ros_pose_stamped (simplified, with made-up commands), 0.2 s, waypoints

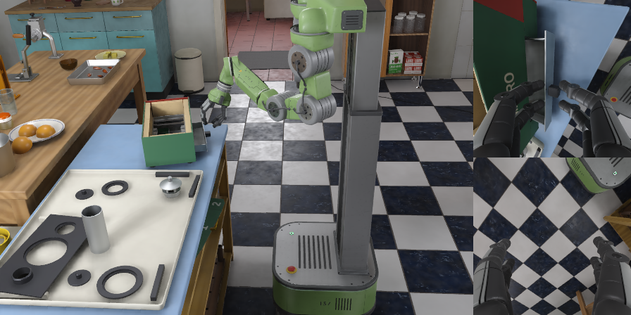R 65 -597 724, 0 0 -100, 69 72 0, 126, tips 18 -74 147, 18 74 147, -18 74 147, -18 -74 147. L 483 -87 865, 41 11 -91, -88 -22 -42, 22, tips 19 18 147, 18 -20 147, -18 -20 147, -18 19 147. Base. Camera 142 1792 1756, 11 -86 -49, -99 -10 -5
right_pose: {position: {x: 0.0649, y: -0.5973, z: 0.7239}, orientation: {x: -0.373, y: -0.928, z: -0.002, w: 0.002}}
right_gripper: {position: 0.1261}
right_thumb: {thumb_x: 0.0184, thumb_y: -0.0739, thumb_z: 0.1467}
right_index: {index_x: 0.0184, index_y: 0.0737, index_z: 0.1467}
right_middle: {middle_x: -0.0184, middle_y: 0.0737, middle_z: 0.1467}
right_ring: {ring_x: -0.0184, ring_y: -0.0737, ring_z: 0.1467}
left_pose: {position: {x: 0.4835, y: -0.0872, z: 0.8652}, orientation: {x: -0.772, y: 0.598, z: -0.129, w: 0.173}}
left_gripper: {position: 0.0221}
left_thumb: {thumb_x: 0.0187, thumb_y: 0.0182, thumb_z: 0.1470}
left_index: {index_x: 0.0184, index_y: -0.0198, index_z: 0.1466}
left_middle: {middle_x: -0.0184, middle_y: -0.0199, middle_z: 0.1467}
left_ring: {ring_x: -0.0184, ring_y: 0.0195, ring_z: 0.1467}
base: {forward: 0.0000, left: 0.0000, turn_left: 0.000}

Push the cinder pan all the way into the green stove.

right_pose: {position: {x: 0.0647, y: -0.5973, z: 0.7239}, orientation: {x: -0.373, y: -0.928, z: -0.001, w: 0.001}}
right_index: {index_x: 0.0184, index_y: 0.0736, index_z: 0.1467}
right_middle: {middle_x: -0.0184, middle_y: 0.0736, middle_z: 0.1467}
right_ring: {ring_x: -0.0184, ring_y: -0.0736, ring_z: 0.1467}
left_pose: {position: {x: 0.4596, y: -0.0924, z: 0.8513}, orientation: {x: -0.755, y: 0.594, z: -0.170, w: 0.217}}
left_gripper: {position: 0.0143}
left_thumb: {thumb_x: 0.0187, thumb_y: 0.0153, thumb_z: 0.1470}
left_index: {index_x: 0.0184, index_y: -0.0178, index_z: 0.1466}
left_middle: {middle_x: -0.0184, middle_y: -0.0179, middle_z: 0.1468}
left_ring: {ring_x: -0.0184, ring_y: 0.0175, ring_z: 0.1467}
base: {forward: 0.0000, left: 0.0001, turn_left: 0.000}
